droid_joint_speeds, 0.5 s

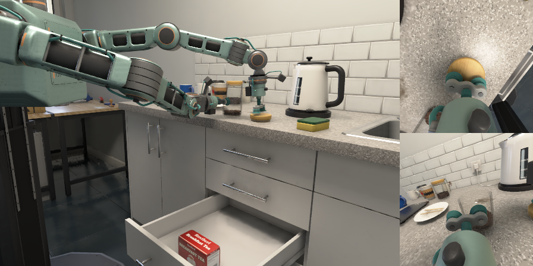R joints 74 -8 72 64 -22 22 82, 628 281 973, 62 78 -3, 78 -62 0, 0. L joints 101 -6 0 31 -2 -65 152, 765 178 944, 8 -1 -100, -58 -82 -4, 0. Torso joints 681. Camera 577 -886 1100, -3 97 -22, 100 4 0

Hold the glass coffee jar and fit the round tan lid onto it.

[-0.01, -0.04, 0.01, -0.10, 0.02, -0.05, 0.02, 1.00, -0.09, 0.00, 0.00, -0.13, 0.01, -0.04, -0.01, 1.00, 0.000]
